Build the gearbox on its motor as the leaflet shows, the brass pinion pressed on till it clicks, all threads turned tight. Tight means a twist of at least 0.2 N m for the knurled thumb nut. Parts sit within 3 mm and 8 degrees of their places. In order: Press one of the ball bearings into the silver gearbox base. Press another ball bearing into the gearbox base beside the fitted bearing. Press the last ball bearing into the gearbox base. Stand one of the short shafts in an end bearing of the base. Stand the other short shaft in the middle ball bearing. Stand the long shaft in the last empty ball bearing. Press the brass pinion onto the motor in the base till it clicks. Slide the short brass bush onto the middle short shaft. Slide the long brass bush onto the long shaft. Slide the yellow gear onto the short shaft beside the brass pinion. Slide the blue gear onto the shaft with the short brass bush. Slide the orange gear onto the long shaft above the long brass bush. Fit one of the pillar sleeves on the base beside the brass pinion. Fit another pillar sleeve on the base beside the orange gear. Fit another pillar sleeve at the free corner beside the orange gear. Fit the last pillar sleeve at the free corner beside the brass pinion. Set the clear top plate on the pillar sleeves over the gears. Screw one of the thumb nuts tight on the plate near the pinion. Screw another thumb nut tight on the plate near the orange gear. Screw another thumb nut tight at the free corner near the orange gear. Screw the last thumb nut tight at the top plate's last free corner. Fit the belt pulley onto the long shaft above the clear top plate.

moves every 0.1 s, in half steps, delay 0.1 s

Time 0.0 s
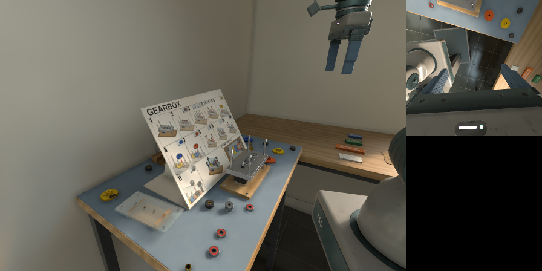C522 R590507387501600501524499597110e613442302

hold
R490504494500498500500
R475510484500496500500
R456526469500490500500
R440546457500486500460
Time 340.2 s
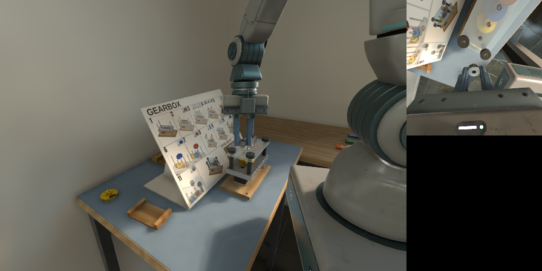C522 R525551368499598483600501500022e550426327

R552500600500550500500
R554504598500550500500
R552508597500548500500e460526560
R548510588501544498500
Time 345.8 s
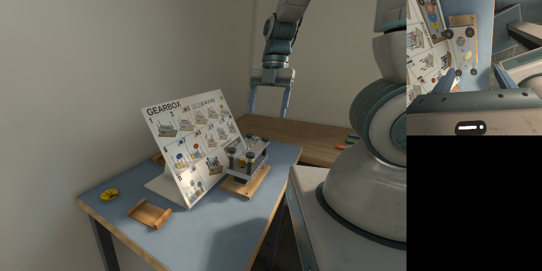C522 R544537387490598485584500445080e560424327

done
